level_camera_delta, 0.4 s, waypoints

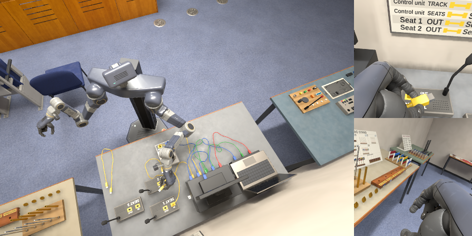R -890 1162 426, -10 88 -46, -81 -34 -48, 18, tips 15 24 124, 15 70 126, 6 44 74, -10 40 66, -21 39 59. L -91 1229 92, -45 79 -42, -69 0 73, 2, tips 17 -35 124, 16 -60 125, 7 -45 63, -10 -43 56, -22 -42 51. Base. Camera 1477, 0 90 43, 100 0 0

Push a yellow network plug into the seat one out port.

R501500499499501499501t500500500i500500500m500500500r500500500l500500500 L500500499500499500498t502480493i504520492m500500501r501501501l500500500 B517600440
